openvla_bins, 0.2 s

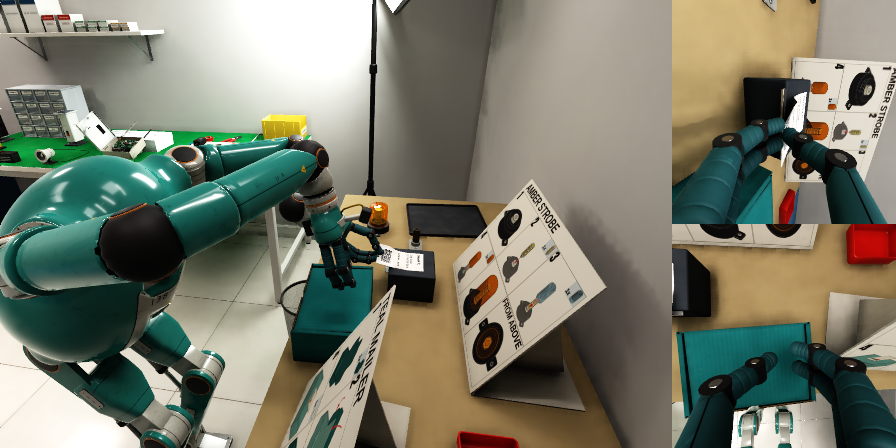R 20 102 740, 29 90 33, -15 39 -91, 13, tips 0 -16 146, 12 14 147, -12 15 147. L 101 70 965, 88 48 7, 44 -74 -51, 0, tips 0 6 146, 12 -7 147, -12 -8 146. Base. Camera 615, -2 -88 -48

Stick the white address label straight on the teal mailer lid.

128 128 128 128 128 128 28 128 128 128 128 128 128 128 128 128 121 105 117 128 128 128 0 128 128 128 128 128 128 128 128 128 128 128 128
